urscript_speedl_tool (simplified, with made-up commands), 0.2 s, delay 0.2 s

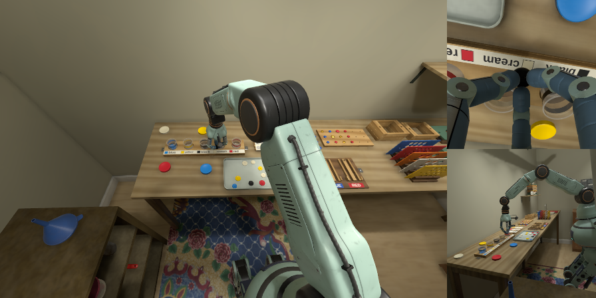R -34 642 526, -1 100 3, -95 -2 31, 9, tips 0 -11 145, 13 7 145, -10 6 145. Base. Camera 734, 0 79 62, 100 0 0

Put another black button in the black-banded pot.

speedl(in_tool([-0.046, 0.125, 0.030, -0.01, -0.02, 0.00]), a=5)
rq_move(255)
set_thumb([0.000, 0.000, 0.000])
set_index([0.000, 0.000, 0.000])
set_middle([0.000, 0.000, 0.000])
set_base([0.000, 0.000, 0.00])
